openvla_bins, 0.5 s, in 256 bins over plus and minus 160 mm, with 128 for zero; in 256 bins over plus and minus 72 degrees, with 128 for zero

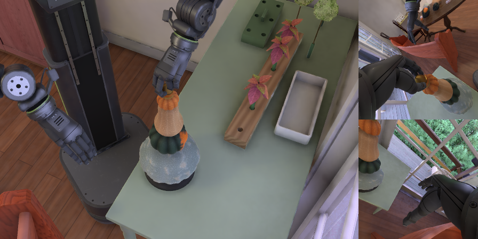R -244 58 943, 0 57 82, 84 45 -31, 81, tips 13 -10 103, 18 89 104, 3 89 105, -11 91 102, -24 88 86. L -31 -82 990, 0 57 82, 60 -65 46, 19, tips 13 -24 104, 21 -54 105, 5 -57 105, -8 -35 48, -18 -35 43. Base. Camera 1179, 0 -58 -82

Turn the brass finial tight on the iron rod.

128 128 128 128 128 128 255 128 128 128 128 128 128 128 128 128 128 128 128 128 128 128 129 128 128 127 177 197 13 128 128 128 128 128 128 128 128 128 128 127 127 128 127 127 128 128 128
